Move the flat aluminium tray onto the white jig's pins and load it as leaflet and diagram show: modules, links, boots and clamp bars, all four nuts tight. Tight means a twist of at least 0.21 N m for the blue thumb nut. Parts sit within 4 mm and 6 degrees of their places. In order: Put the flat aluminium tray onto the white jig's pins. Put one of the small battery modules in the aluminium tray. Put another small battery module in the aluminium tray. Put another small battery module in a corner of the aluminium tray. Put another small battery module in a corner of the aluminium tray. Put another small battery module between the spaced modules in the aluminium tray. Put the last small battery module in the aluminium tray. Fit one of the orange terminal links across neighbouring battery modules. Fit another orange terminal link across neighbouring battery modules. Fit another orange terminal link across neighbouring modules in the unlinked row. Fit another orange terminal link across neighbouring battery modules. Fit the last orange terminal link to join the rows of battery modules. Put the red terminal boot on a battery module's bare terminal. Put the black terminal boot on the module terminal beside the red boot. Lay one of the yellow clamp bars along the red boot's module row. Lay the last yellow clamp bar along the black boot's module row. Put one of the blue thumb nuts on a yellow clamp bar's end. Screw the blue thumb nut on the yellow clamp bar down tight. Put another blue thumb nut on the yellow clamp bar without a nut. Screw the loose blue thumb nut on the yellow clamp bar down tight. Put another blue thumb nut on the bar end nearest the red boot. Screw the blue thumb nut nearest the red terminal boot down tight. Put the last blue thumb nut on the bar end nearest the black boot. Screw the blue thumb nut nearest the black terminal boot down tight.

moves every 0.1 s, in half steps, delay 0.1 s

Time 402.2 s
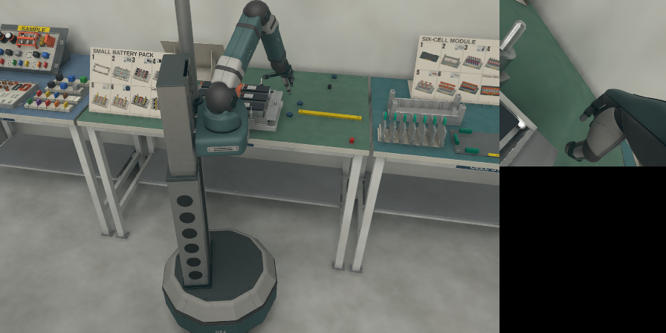C539 R543761731527596507520487597028t515517624i515576625m506543574e502643651

R397500546497472495500
R393500543497472495500
R394500541497472495500
R393500539499472494500
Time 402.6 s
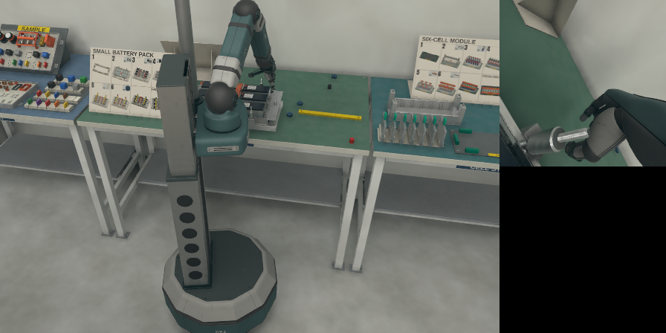C539 R518761742530595511495490599028t515517624i515576625m506543574e490643656

R393500539499472494500
R393500539499472494500
R394500532499474494500
R391500524499474494500
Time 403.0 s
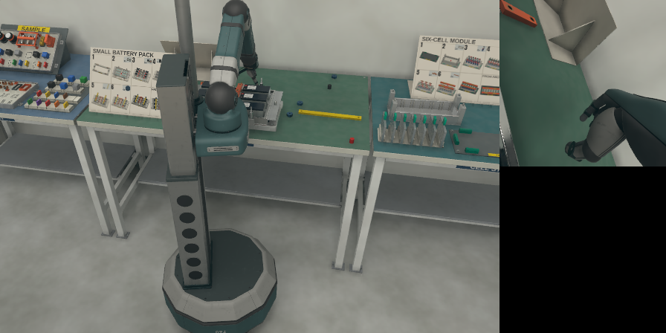C539 R499761749532593515477492597028t515517624i515576625m506543574e483645659

R388498514499474494500
R387500508499474494500
R386500504500472493500
R385500502500472493500
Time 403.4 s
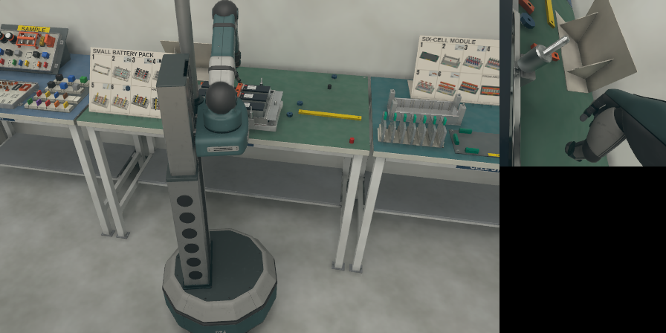C539 R473761754534592521455496589028t515517624i515576625m506543574e470646661

R387500501499474494500
R388500503500474496500
R390500502501474495500
R396500500501476495500
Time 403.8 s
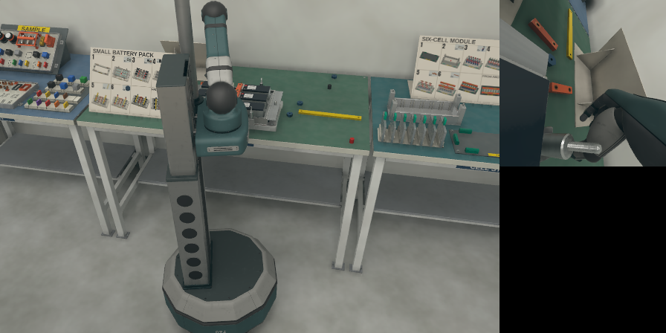C539 R452761754533590527440498580028t515517624i515576625m506543574e463647661

R416500498500482496500
R440500500501486497500
R467500499
hold
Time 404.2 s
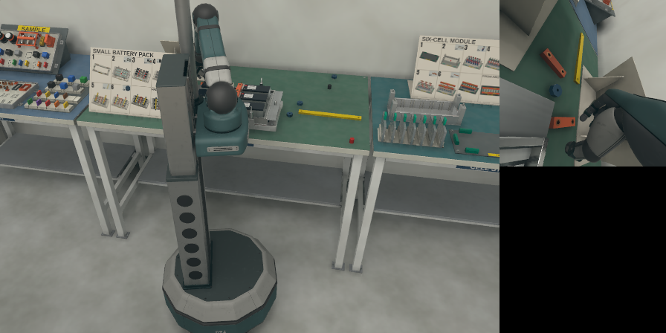C539 R434761755532589533428500570028t515517624i515576625m506543574e454649661

hold
R497500499
R498502501
R497516511
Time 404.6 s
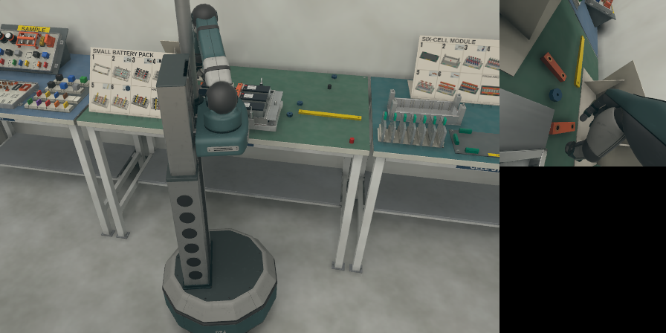C539 R433761755532589533428500570028t515517624i515576625m506543574e454649661

R496534521
R495544524
R498546520
R499540510
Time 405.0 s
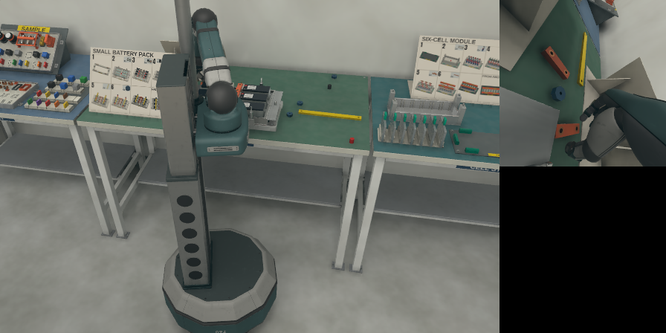C539 R432768759532589533428500570028t515517624i515576625m506543574e453655665

R499532503
R498516501
hold
Rt500506500i500494500
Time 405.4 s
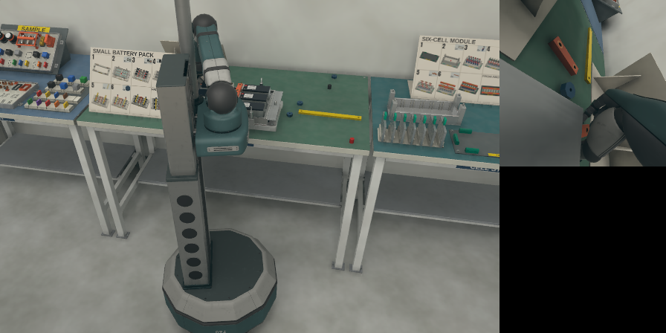C539 R432774760532589533428500570028t515517624i515576625m506543574e453661667

Rt500512500i500488500
hold
Rt501511500i501487500
Rt501501500i501497499
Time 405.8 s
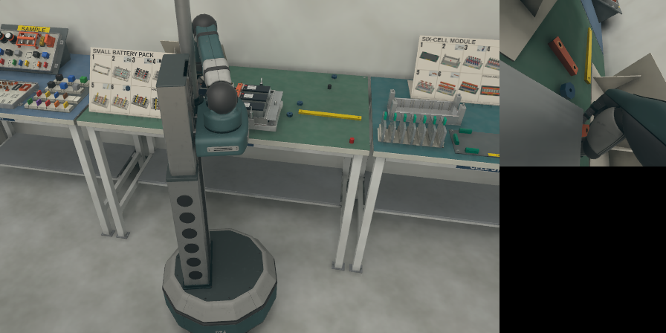C539 R432774760532589533428500570015t515526624i515569626m506543574e453661667

Rt501503499i502493498m500500499
Rt501508497i502487496m500500497
R502504496t501512496i502484495
Ri502487496m500500497
